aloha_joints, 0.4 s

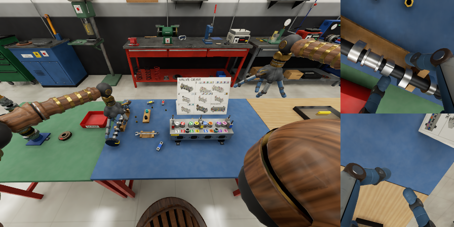R joints 93 106 -95 83 107 -87 31, 501 -795 258, 0 0 -100, 74 -67 0, 39, tips 0 -29 179, 145 0 158, 0 29 178, -140 0 163. L joints 32 88 -100 86 88 -80 110, 757 130 51, 0 0 -100, -57 -82 0, 45, tips 0 33 179, 146 0 157, 0 -32 179, -146 0 157. Torso joints 272. Base. Head -20 45. Camera 112 -31 699, 66 -24 -71, -35 -94 0
[0.551, 1.533, -1.737, 1.496, 1.543, -1.398, 1.919, 0.23, 0.000, 0.033, 0.179, 0.146, 0.000, 0.157, 0.000, -0.032, 0.179, -0.146, 0.000, 0.157, 1.624, 1.856, -1.659, 1.446, 1.863, -1.518, 0.536, 0.20, 0.000, -0.029, 0.179, 0.145, 0.000, 0.158, 0.000, 0.029, 0.178, -0.140, 0.000, 0.163, 0.272, 0.000, 0.000, 0.000, -0.353, 0.789]

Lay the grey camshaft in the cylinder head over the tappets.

[0.550, 1.532, -1.737, 1.495, 1.542, -1.397, 1.920, 0.17, 0.000, 0.027, 0.179, 0.145, 0.000, 0.158, 0.000, -0.026, 0.179, -0.145, 0.000, 0.157, 1.623, 1.856, -1.659, 1.446, 1.864, -1.518, 0.536, 0.20, 0.000, -0.029, 0.179, 0.145, 0.000, 0.158, 0.000, 0.029, 0.178, -0.146, 0.000, 0.157, 0.272, 0.000, 0.000, 0.000, -0.353, 0.789]
